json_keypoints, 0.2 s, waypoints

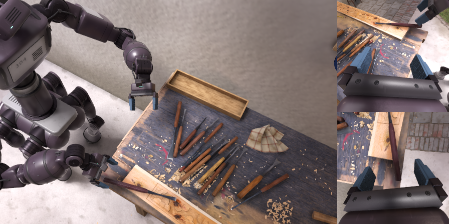R 703 -182 110, 64 19 -74, 27 -96 -1, 94. L 685 117 209, 48 -74 -48, -88 -38 -28, 94. Camera 1113 -437 1321, -25 45 -86, 86 51 2
{"right": {"points": [626.1, -204.9, 199.3, 688.1, -127.4, 110.9, 718.5, -237.3, 109.5]}, "left": {"points": [627.9, 205.6, 266.8, 634.8, 95.2, 193.2, 735.1, 139.0, 225.2]}}

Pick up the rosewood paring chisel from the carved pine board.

{"right": {"points": [634.1, -197.9, 194.1, 695.7, -124.4, 102.1, 723.2, -235.0, 102.8]}, "left": {"points": [652.4, 185.2, 275.7, 644.8, 84.6, 189.2, 750.1, 111.7, 223.6]}}
